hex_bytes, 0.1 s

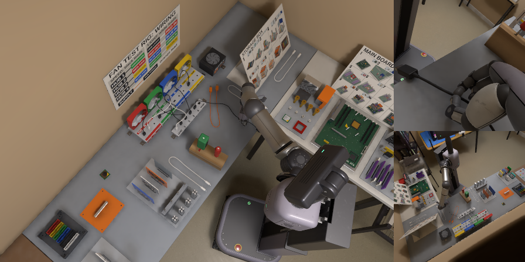R 346 1622 687, 28 95 -14, -44 0 -90, 0, tips 15 32 90, 16 43 92, 5 38 53, -9 36 47. Base. Camera 2443, 4 93 36, 100 -5 0

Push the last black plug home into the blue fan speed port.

7FB8047FD800800800FFF800800800800800800800800800800800800800800800
